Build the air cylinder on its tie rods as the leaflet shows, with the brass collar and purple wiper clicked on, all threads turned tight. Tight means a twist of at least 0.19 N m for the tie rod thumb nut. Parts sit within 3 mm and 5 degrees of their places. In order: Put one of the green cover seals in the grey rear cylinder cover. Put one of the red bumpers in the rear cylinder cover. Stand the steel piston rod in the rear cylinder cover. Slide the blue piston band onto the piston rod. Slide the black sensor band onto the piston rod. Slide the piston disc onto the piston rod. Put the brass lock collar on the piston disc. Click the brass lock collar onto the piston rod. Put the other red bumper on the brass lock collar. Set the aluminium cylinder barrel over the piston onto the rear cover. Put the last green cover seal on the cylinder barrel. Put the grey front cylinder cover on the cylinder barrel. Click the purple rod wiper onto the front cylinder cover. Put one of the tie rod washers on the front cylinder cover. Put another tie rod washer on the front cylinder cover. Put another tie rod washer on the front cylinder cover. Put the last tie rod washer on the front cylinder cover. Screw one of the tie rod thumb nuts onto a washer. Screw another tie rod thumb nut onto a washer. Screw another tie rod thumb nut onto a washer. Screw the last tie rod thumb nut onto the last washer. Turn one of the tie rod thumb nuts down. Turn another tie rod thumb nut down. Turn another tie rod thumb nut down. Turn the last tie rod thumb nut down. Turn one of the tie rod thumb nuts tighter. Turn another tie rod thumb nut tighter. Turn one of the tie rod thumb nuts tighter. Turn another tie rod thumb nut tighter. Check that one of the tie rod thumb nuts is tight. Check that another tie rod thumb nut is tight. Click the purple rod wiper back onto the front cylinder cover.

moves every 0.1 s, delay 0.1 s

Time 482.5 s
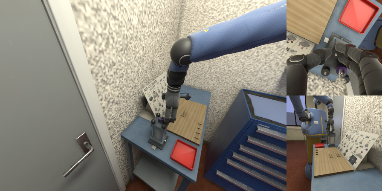C534 R539605357500600500483500401012t500482676i515511677m485521678e630476315

Rt500494500i500511500m500505500
Rt500493501i500513501m500505500
Rt500495501i500515502m500504500
Ri500513502
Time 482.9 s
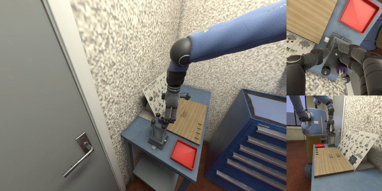C534 R538605357500600500484500401027t500475676i515524677m485525678e629476315

Ri500505501m500501500
R498492500i500498500
R497480499i500496500
R496466499t500489500i500506500m500511500
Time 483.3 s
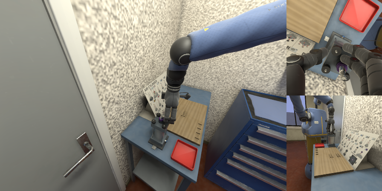C534 R538601357500600500484500401030t500474676i515527678m485526678e630474313

R495455498t500484500i500514500m500518500e500480480
R490451498t500486500m500517500e495476481
R482452497m500507500e487477486
R471464497m500499500e479482497
